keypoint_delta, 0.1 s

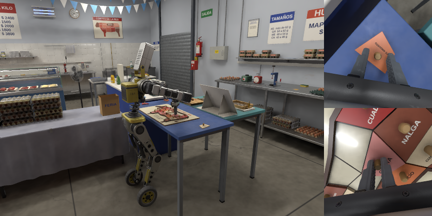R 119 591 1864, 0 100 0, -35 0 -94, 12. L 41 598 2543, 18 93 31, 85 1 -52, 34. Base. Camera 629, -1 27 96, 100 2 0

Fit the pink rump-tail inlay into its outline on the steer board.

R499503499497500488505500511 L500505500500500500500500500 B500500500
